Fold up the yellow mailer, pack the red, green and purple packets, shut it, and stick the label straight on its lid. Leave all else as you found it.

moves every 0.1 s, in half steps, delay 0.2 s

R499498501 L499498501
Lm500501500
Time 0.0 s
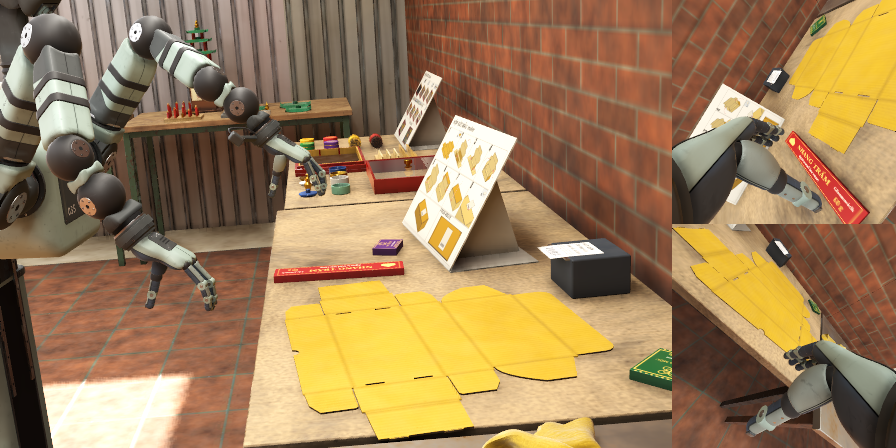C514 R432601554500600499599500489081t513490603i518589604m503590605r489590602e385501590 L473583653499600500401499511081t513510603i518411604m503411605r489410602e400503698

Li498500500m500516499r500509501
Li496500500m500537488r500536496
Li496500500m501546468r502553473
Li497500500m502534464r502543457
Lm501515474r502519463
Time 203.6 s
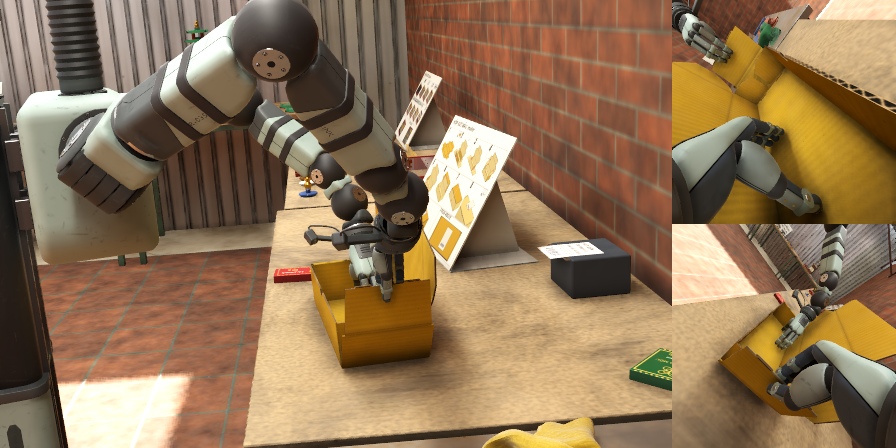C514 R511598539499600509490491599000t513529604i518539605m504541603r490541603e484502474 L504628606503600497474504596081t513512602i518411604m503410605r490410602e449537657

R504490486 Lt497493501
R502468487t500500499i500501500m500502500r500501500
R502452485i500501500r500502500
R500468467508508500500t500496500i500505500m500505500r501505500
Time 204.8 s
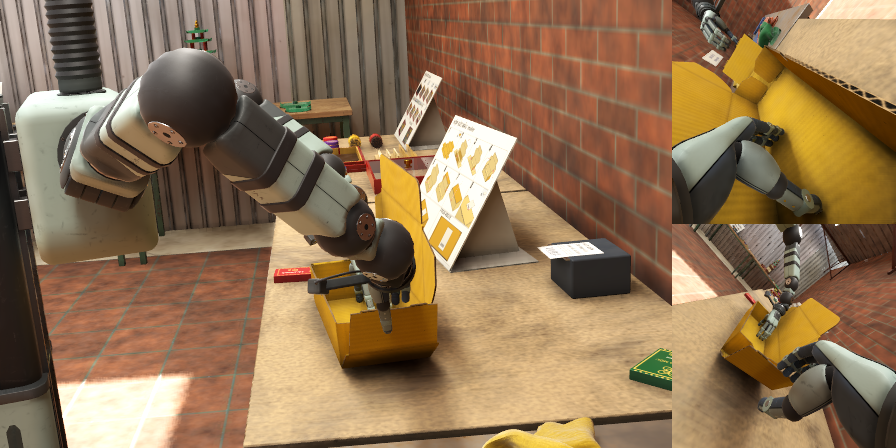C514 R511596515505594534511465593042t513510605i517565605m504565605r489566603e465514446 L504628606503600497473503596081t513512602i518411604m503410605r490410602e450537656

R503578492t500496500
R503548497500500500500
R501516501t500502500
R500500503
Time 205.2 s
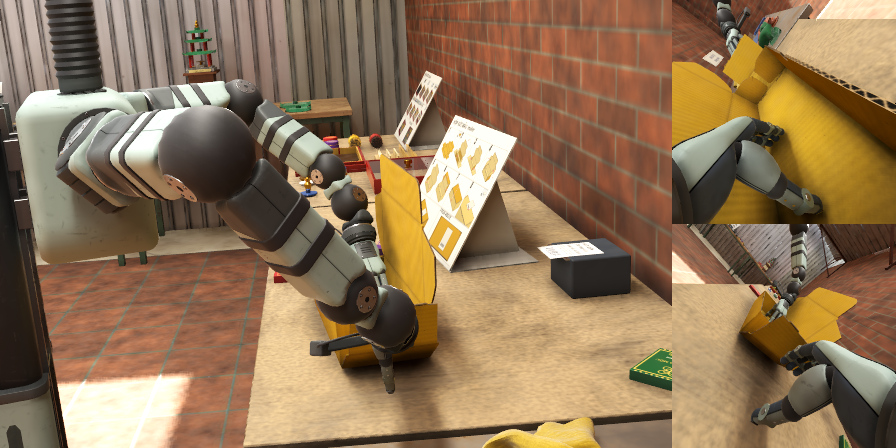C514 R511615511505593537514463592067t512498605i518578606m503578605r489579603e468527444 L504628606503600497473504596081t513512602i518411604m503411605r490410602e449537657

Lm500506502
L490532507
hold
Lt498492501
hold
Lt497493501m501506503
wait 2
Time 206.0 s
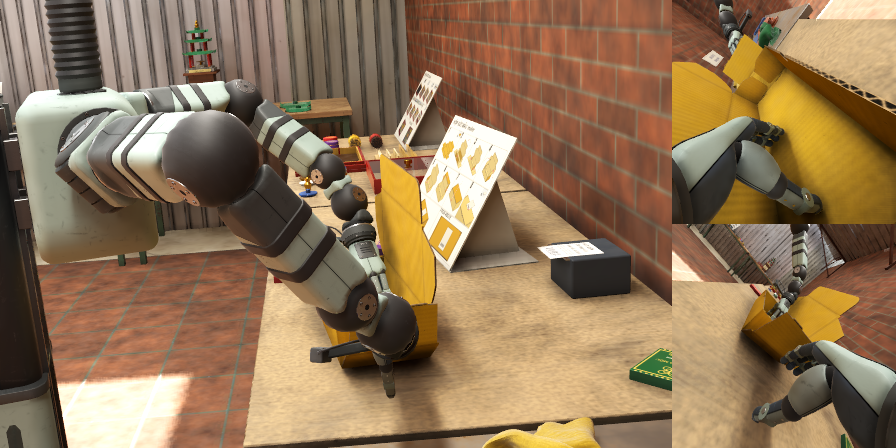C514 R511615511505593537514462592065t513500605i517578606m503579605r489579603e469528444 L504628606503600497474504596081t513512602i518411604m503410605r490410602e450537656

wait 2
Lm501506501
hold
R500496508
R496482528503500500500
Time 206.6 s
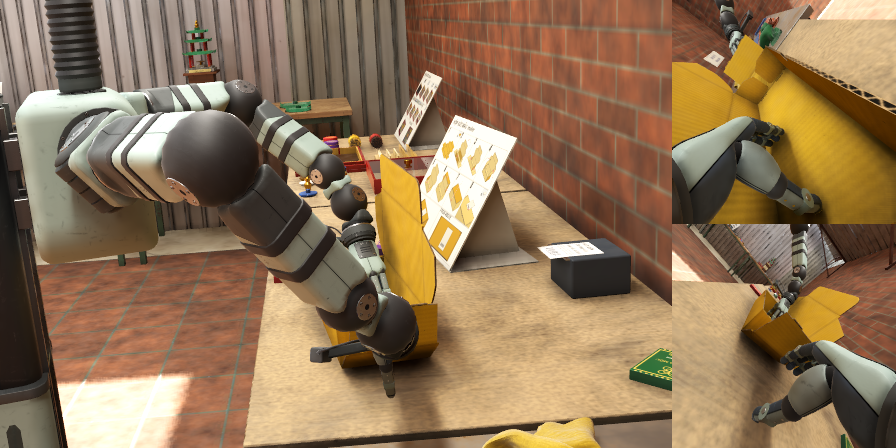C514 R511615511505593537514462592065t513500605i517578606m503579605r489579603e469528444 L504628606503600497473504596081t513512602i518411604m503410606r490410602e449537657

R492468548507498499500
R493464555514496498500
R494468554520494498500
R496476555521488497500
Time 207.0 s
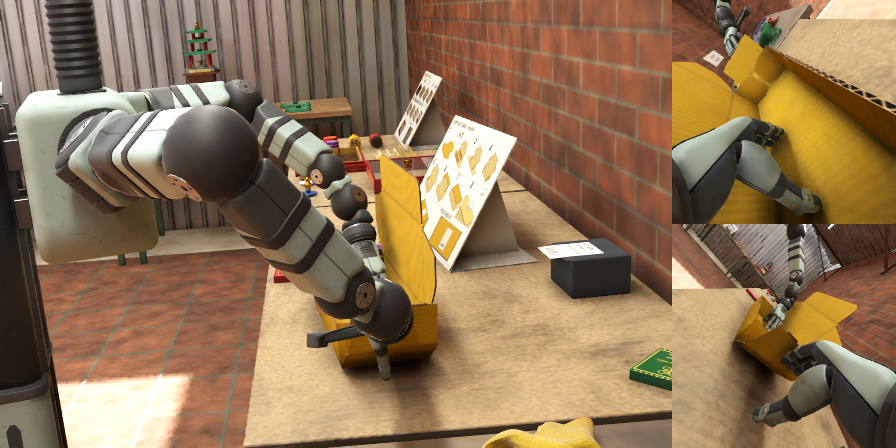C514 R510610518506591541512459590065t513500605i517578606m503579605r489579603e469527445 L504628606503600497473504596081t513512602i518411604m503410605r490410602e449537657

R497484559519484497500
R500492562516482499500
R501498564511480501500
R500506565508480500500i500501500 Lt497494501m500505501
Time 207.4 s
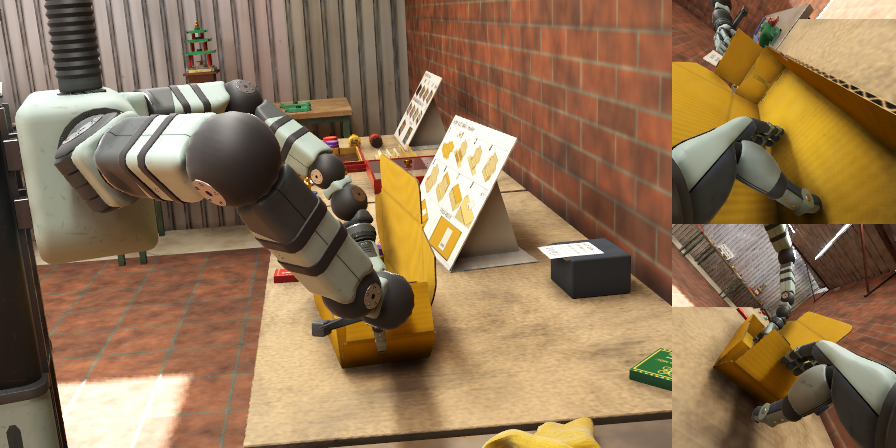C514 R508605530502584554503446584065t513500605i517578606m503579605r489579603e474529448 L504628606503600497473504596081t513512602i518411604m503411605r490410602e449537657

R498512564506480500500
R498518564497482500500i500501499
R500522565490486498500
R504524564485492498500
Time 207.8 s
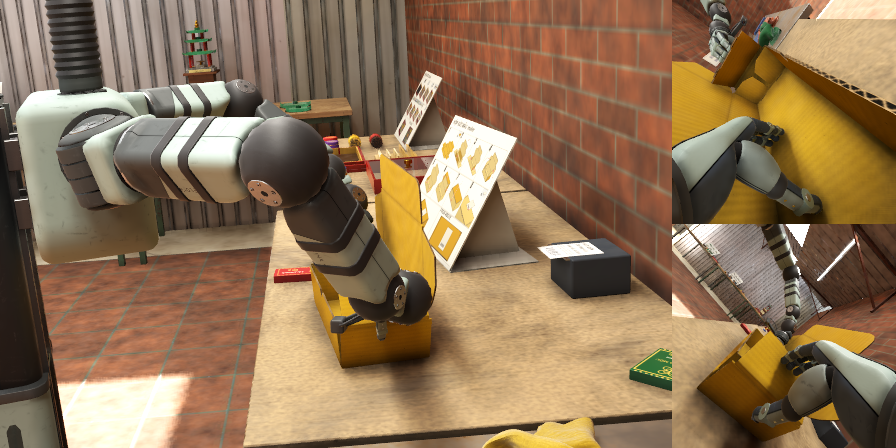C514 R508607544493581558491441580066t513500605i517579606m503579605r489579603e485533459 L504628606503600497473504596081t513512602i518411604m503411605r490410602e450537657

R507522553485498498500
R506512530490502498500i500500501
R502504509 Lm501505502
Rm500499500
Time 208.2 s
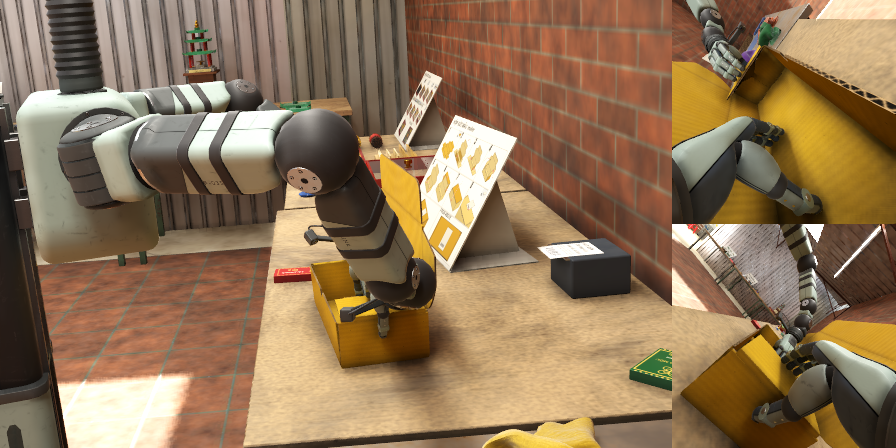C514 R508612556491586550486449585067t513500605i517579605m504579605r489579603e493533472 L504628606503600497474503596081t513512602i518411604m503411605r490410602e450537656

hold
hold
R501510504492498500500m500498500
R501518504483498496500i500497500m500495500r500497500
R503520506479500489500i500501500m499500500r500496500e505482514
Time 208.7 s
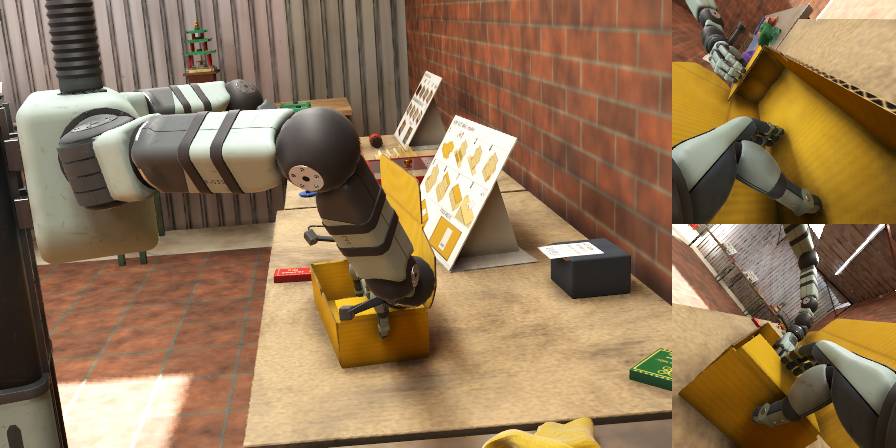C514 R508612556492587549486450585067t513500605i517579606m504579605r489579603e493533472 L504628606503600497473504596081t513512602i518411604m503411605r490410602e449537657

R501520504478502482500t500508500i500498500m500499500r500496500e505476517
R503518503477502478500e505470520
R504516502477502478500t500507500i500496500m500498500r500498500e505470523
R504516502479504476500t500506500i500495500m500496500r500496500
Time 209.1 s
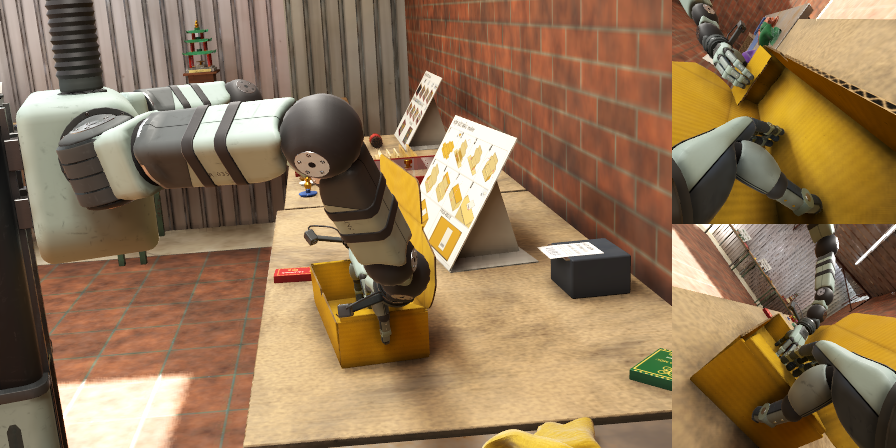C514 R509615556497592539483461591065t513500605i517579606m503577605r489576603e494528476 L504628606503600497473504596081t513512602i518411604m503410605r490410602e449537657

R506516503479504476500t500505500i500495500m500496500r500496500 Lm501504503
R506514503477506478500t500505500i500495500m500496500r500496500
R507512502479506476500t500505500i500495500m500496500r500496500 Lt497494500
R507510499487504477500t500506500i500495500m500496500r500496500
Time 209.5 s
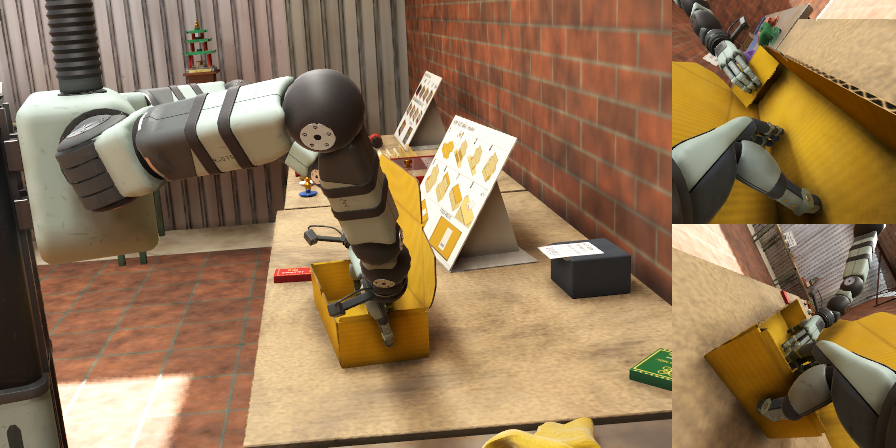C514 R510619555517596521480482596053t513509605i518575605m503574605r489572603e495523481 L504628606503600497473504596081t513512602i518411604m503410605r490410602e449537657

R506508497494504478500i500495500m500496500r500496500 Lm500505501
R507506496495504480500t499507499i500495500m500496500r500496500
R507506496497502481500t499508499i500493500m500496500r500496500 Lt497494501
R507508496500502482500t500507499i500492500m500496500r500496499
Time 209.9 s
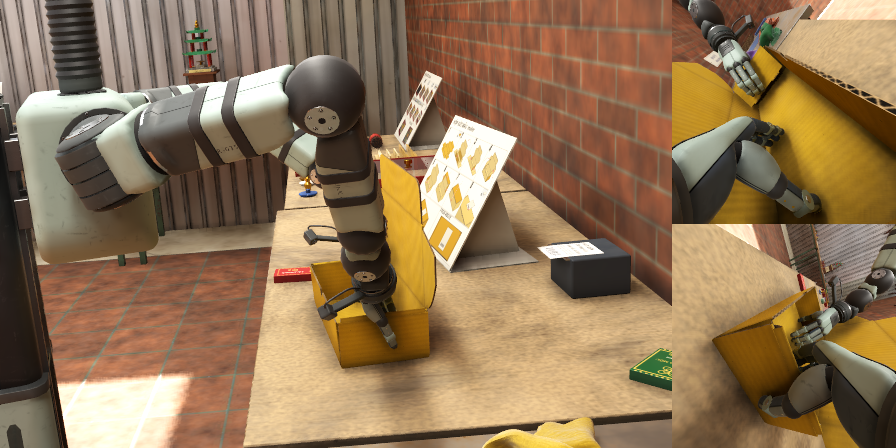C514 R512621555535593510482496598044t513513605i518571605m503569605r490567603e496520485 L504628606503600497473504596081t513511601i518411604m503410606r490410602e449537657

R507506496501500480500t500508499i500491499m500495499r500496499 Lt497493502
R507504496502500479500t500509499i499491499m500495499r500496500 Lm501506501
R507502496504500480500t500509498i499491498m500495499r500496500 Lt497492502
R506500495t500509498i499491499m500495500
